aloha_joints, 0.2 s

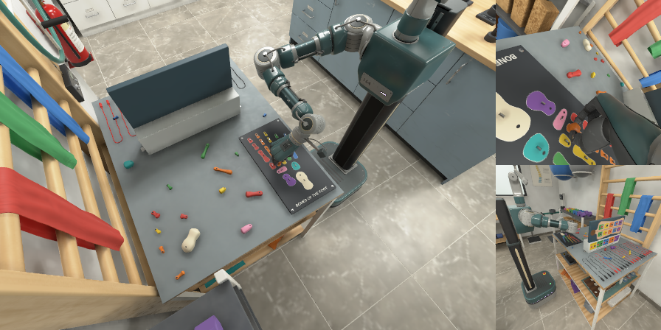R joints 74 29 -92 113 37 -96 86, 507 -26 835, -2 -17 -98, 100 -9 -1, 5, tips 15 32 124, 16 59 125, 6 45 63, -10 43 55, -22 42 50. Torso joints 637. Base. Camera 878 309 1692, -26 -41 -88, -82 58 -2
[1.299, 0.504, -1.601, 1.972, 0.644, -1.668, 1.494, 0.05, 0.015, 0.032, 0.124, 0.016, 0.059, 0.125, 0.006, 0.045, 0.063, -0.010, 0.043, 0.055, -0.022, 0.042, 0.050, 0.637, 0.000, 0.000, 0.000]

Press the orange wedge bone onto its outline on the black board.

[1.289, 0.506, -1.607, 1.969, 0.632, -1.660, 1.496, 0.00, 0.016, 0.041, 0.122, 0.017, 0.050, 0.123, 0.006, 0.045, 0.063, -0.010, 0.044, 0.055, -0.022, 0.042, 0.050, 0.637, 0.000, 0.000, 0.000]
